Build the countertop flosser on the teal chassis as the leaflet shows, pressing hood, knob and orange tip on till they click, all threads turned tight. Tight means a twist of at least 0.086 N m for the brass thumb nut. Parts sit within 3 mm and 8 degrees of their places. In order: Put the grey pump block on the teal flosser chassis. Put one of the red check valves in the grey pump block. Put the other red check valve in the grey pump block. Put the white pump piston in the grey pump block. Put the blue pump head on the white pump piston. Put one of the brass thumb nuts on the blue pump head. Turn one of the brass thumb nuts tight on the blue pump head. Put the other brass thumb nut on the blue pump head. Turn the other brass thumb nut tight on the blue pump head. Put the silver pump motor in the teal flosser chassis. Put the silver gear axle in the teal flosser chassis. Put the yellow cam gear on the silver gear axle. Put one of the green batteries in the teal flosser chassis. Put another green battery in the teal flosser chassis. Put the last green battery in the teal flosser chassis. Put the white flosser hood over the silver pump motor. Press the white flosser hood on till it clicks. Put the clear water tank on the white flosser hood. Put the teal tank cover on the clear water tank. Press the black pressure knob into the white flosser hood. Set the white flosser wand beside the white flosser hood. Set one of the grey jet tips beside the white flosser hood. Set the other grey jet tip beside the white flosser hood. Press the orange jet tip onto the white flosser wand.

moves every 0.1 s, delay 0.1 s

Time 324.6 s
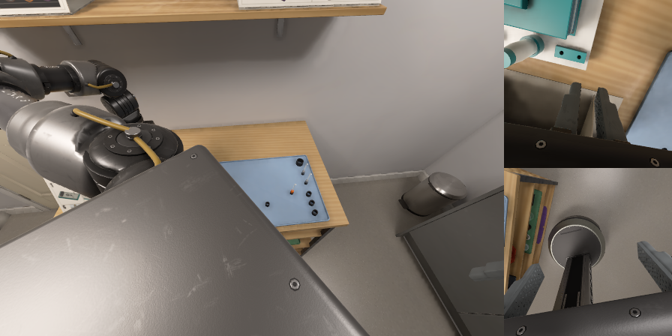C554 R599592250500600500562500421110e623508195 L398644376500600500599500514018e374545329 E552554

L560516501e520515536
L560515502
L561514502
L562512501
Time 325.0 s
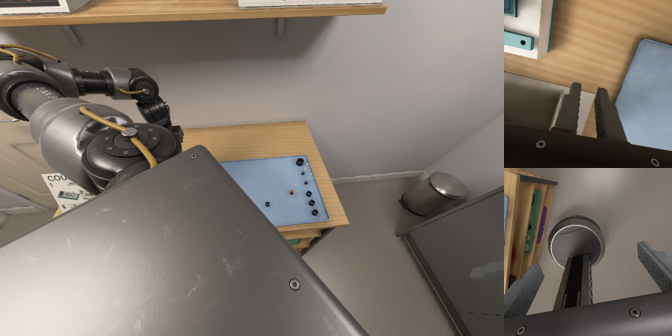C554 R599591250500600500562500421110e623508195 L420649377500600500599500513018e381550342 E552554

L561511501
L560509501
L561508502
L561507502
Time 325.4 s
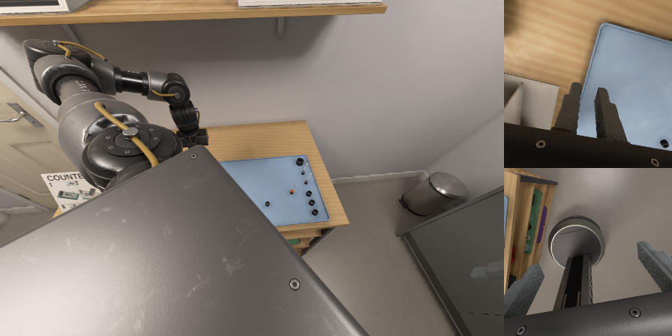C554 R599591250500600500562500421110e623508195 L443654377500600500599500513018e395554358 E552554

L562506502500501499500e551511536
L562505501e554509533
L562504501500501500500
L561503501
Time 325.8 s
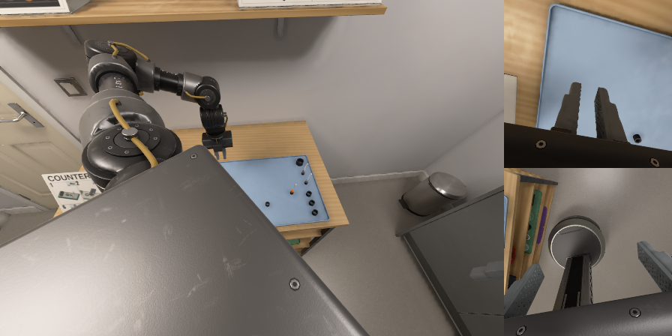C554 R599592250500600500562500421110e623508195 L467657378500600500599500512018e413559371 E552554

L562502502
L562502502
L562501501
L562500501e561502511
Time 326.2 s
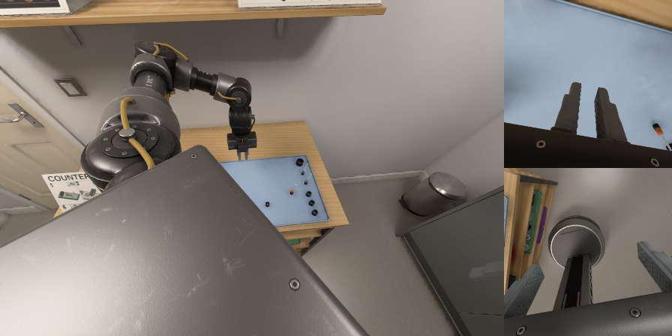C554 R599592250500600500562500421110e623508195 L490658379500600500599500512018e436563380 E552554

L561500501e560502507
L562500502e560503503
L562500501500501500500e559505499
L562499501e560503496
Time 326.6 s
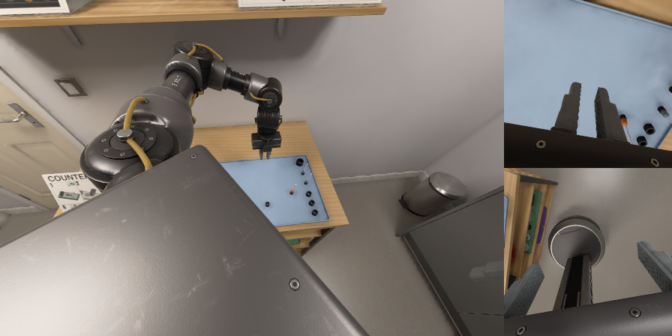C554 R599592250500600500562500421110e623508195 L513658379500600500599500512018e458564383 E552554

L562500501e559503492
L562499502e560501489
L562499502
L558501502
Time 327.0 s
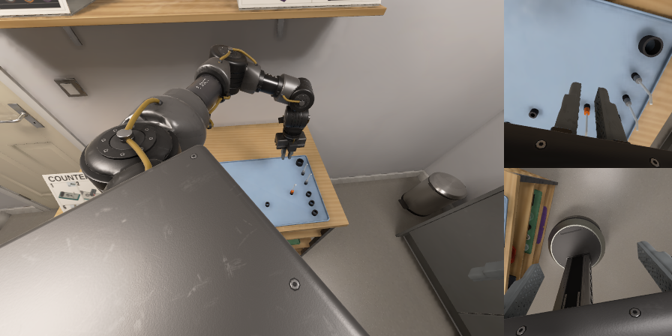C554 R599592250500600500562500421110e623508195 L537659380500600499599501511018e482566380 E552554

L554504501
L541510501
L524514500
L509513501
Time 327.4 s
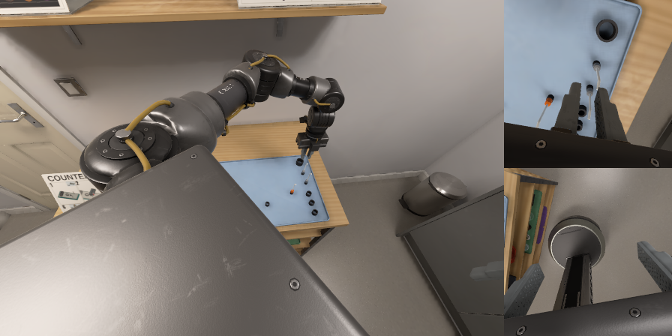C554 R599592250500600500562500421110e622508195 L557659380499600499599501511018e502567373 E552554

L501507501
hold
hold
hold
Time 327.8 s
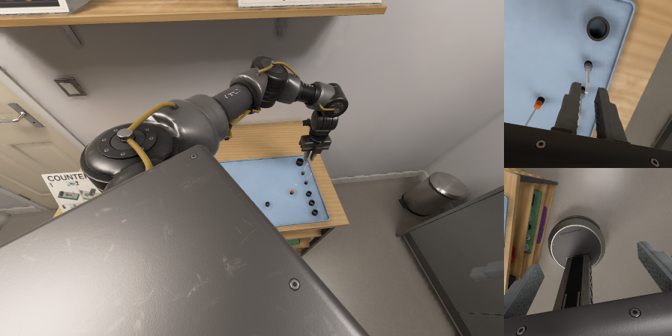C554 R599592250500600500562500421110e623508195 L559663380500600500599500511018e505569371 E552554

L501507499500501500500
L501515498
L500527498500501500500
L500534500
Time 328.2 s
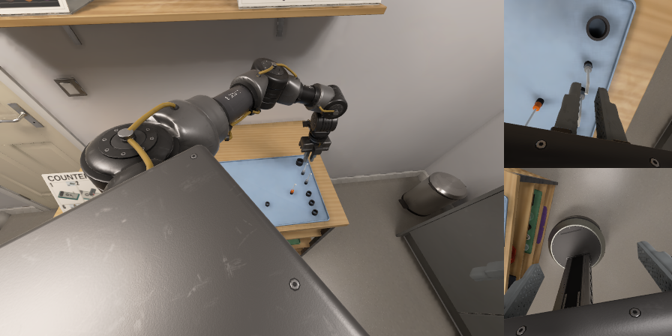C554 R599592250500600500562500421110e623508195 L560665380500600500600500510018e506571371 E552554

L499538500
L500535500
L500527500
L500518500
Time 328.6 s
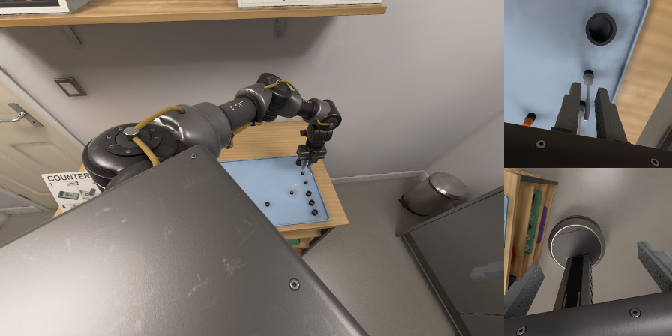C554 R599592250500600500562500421110e623508195 L559678380500600499600501510018e508579367 E552554

L500508500
hold
hold
L500500500500500500482
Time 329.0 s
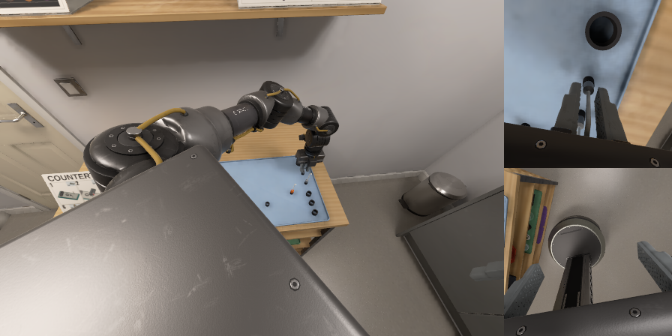C554 R599592250500600500562500421110e623508195 L559683380500600500600500510018e510582365 E552554

hold
hold
hold
hold
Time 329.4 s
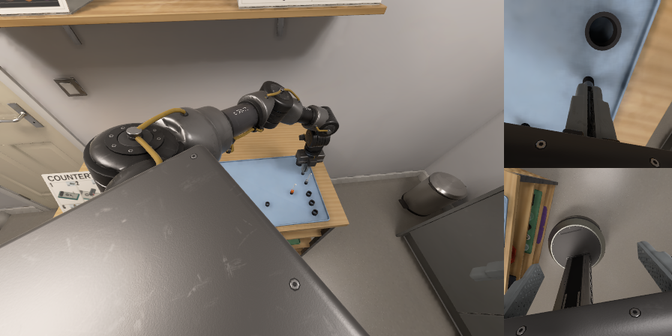C554 R599592250500600500562500421110e623508195 L559683380500600500600500510004e510582365 E552554

hold
L500490500
L499480500
L494472500
L487471499
L476474500
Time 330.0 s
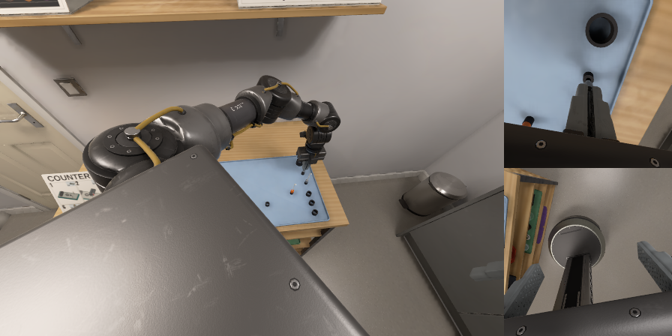C554 R599592250500600500562500421110e623508195 L559677380500600500600500510004e507578367 E552554

L466479499e462483522
L454487499500500500500e453486523
L447492499
L441497499
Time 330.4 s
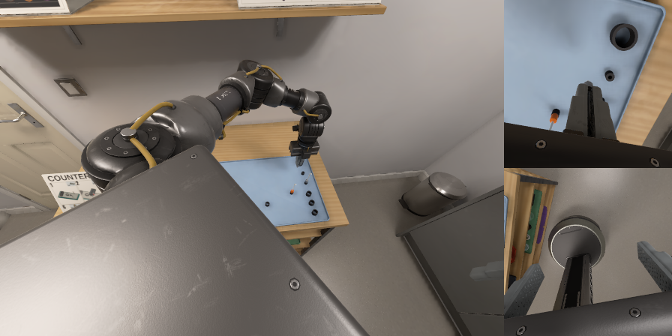C554 R599592250500600500562500421110e623508195 L548669380500600500600500510004e493572376 E552554

L439499499
L437500498
L438500498
L438500498
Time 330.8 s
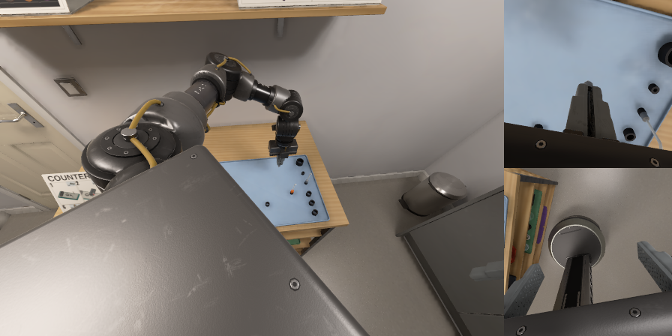C554 R599592250500600500562500421110e623508195 L525668379500600500600500510004e472570382 E552554

L438500499
L438499499499499500500
L437498499
L438498498
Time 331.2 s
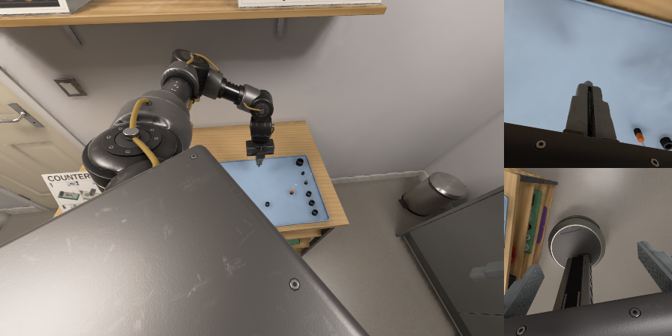C554 R599592250500600500562500421110e623508195 L502668379500600500600500510004e449569382 E552554

L438496498
L438495499
L438493499
L439491498
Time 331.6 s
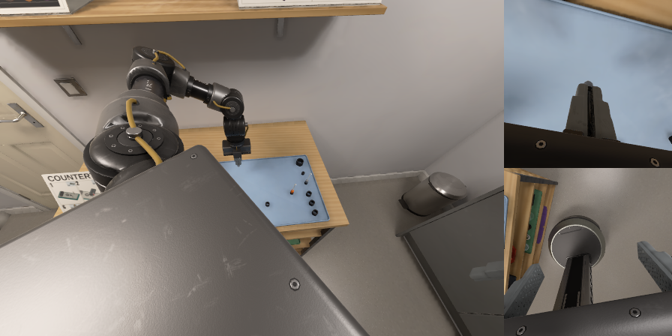C554 R599592250500600500562500421110e623508195 L478667379500600500599500510004e427565377 E552554

L440489498
L439488498
L439487499500499500500
L440484499e453483464
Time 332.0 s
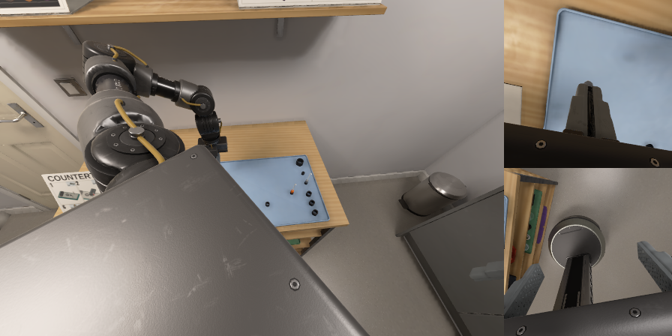C554 R599592250500600500562500421110e623508195 L455663378500600500599500510004e406559367 E552554

L440482499e455483460
L441480498e459484458
L442478499e465484459
L443477498e469485459
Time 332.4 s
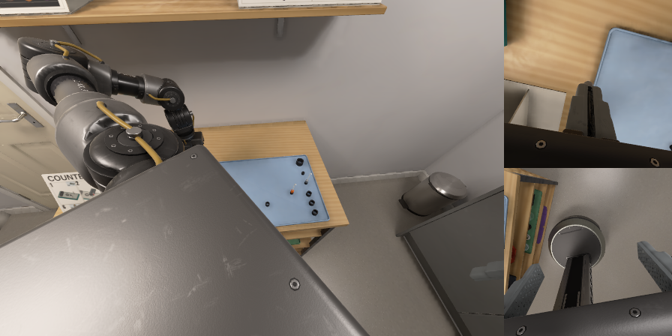C554 R599592250500600500562500421110e623508195 L433657378501600500599499511004e389552352 E552554

L445474499500499501500e474485461
L445472499e477484462
L445472499
L445473499
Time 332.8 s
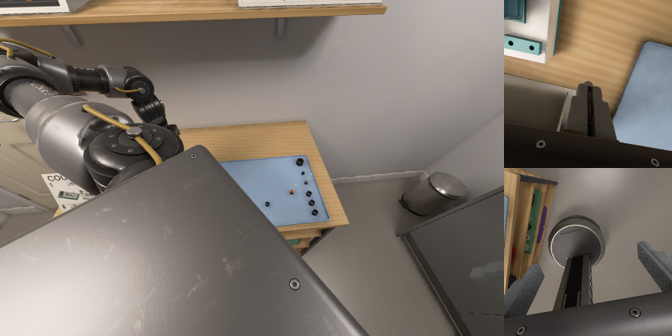C554 R599592250500600500562500421110e623508195 L411647377500600500599500512004e379546337 E552554

L445475499
L449478499
L455485500
L470496499
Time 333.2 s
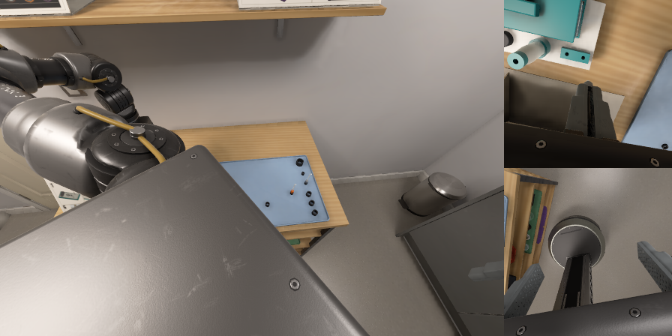C554 R599592250500600500562500421110e623508195 L391638377500600500599500512004e374540326 E552554

L484504500e498503496
L494506500
hold
hold
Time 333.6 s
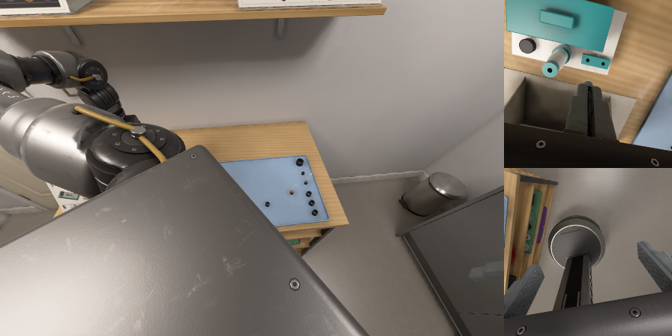C554 R599592250500600500562500421110e623508195 L382637377500600500599500512004e373539324 E552554

hold
hold
hold
L501508500
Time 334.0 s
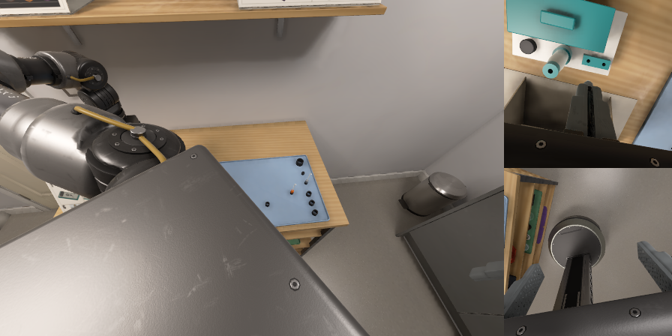C554 R599592250500600500562500421110e623508195 L382637377500600500599500512004e373539324 E552554

L501518500
L500530500
L500537500
L500540500e501522509
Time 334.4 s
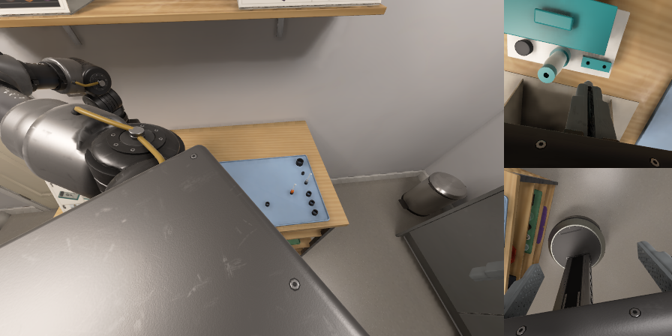C554 R599592250500600500562500421110e623508195 L382643377500600499599500512004e373542326 E552554

L500538500
L500530500
L500521500
L500510500
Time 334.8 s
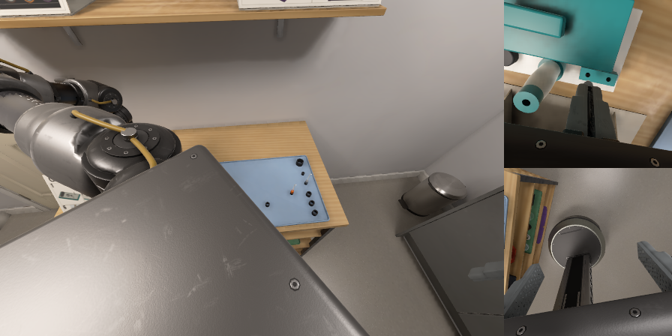C554 R599593250500600500562500421110e623509195 L382658377500600499599500512004e375550330 E552554

hold
hold
hold
L500502500
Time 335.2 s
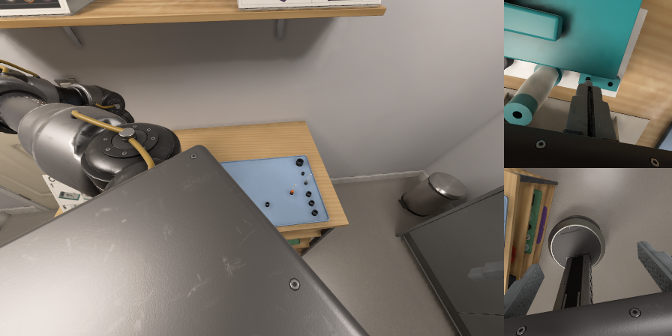C554 R599593250500600500562500421110e623509195 L382661377500600500599500512004e375551331 E552554

L500505500
L501508500
L501509500
L501509500
